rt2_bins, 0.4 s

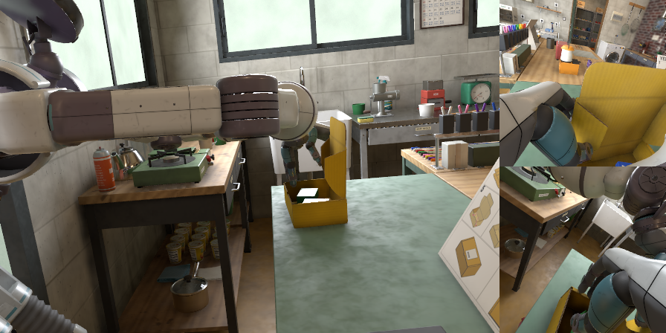R 761 200 911, 2 3 -100, 23 97 3, 40, tips 21 28 153, 30 88 155, 6 88 155. L 875 180 959, -11 -67 -73, -98 17 -1, 26, tips 21 -36 152, 29 -82 154, 6 -83 154. Base. Camera 388 -1119 1280, 17 96 -23, 98 -20 -9

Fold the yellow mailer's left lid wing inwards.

0 128 128 128 128 128 128 153 128 128 128 128 128 128 128 128 128 131 161 129 156 123 128 150 128 136 129 128 123 128 128 123 128 128 128 128
